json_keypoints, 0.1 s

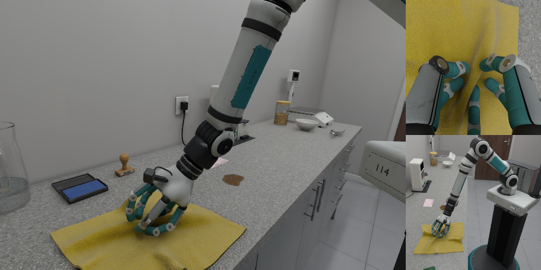R 609 -151 25, 62 12 -78, -5 -98 -19, 33, tips 0 -24 146, 27 -8 146, 16 22 147, -12 19 146, -21 -9 146. Camera 521 292 359, -8 -96 -27, -100 7 5
{"arm": {"points": [535.0, -165.1, 118.9, 610.2, -125.1, 30.4, 607.4, -176.7, 20.4], "thumb": [0.0, -23.8, 146.5], "index": [27.0, -8.5, 146.3], "middle": [15.8, 21.9, 146.6], "ring": [-11.6, 18.9, 145.9], "little": [-21.0, -9.0, 145.5]}}

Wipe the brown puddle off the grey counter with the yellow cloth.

{"arm": {"points": [532.9, -165.9, 116.0, 607.8, -129.6, 26.8, 605.4, -173.5, 18.2], "thumb": [0.0, -18.8, 146.5], "index": [22.0, -7.5, 146.3], "middle": [12.8, 17.9, 146.6], "ring": [-11.6, 14.9, 146.9], "little": [-19.0, -6.0, 146.5]}}
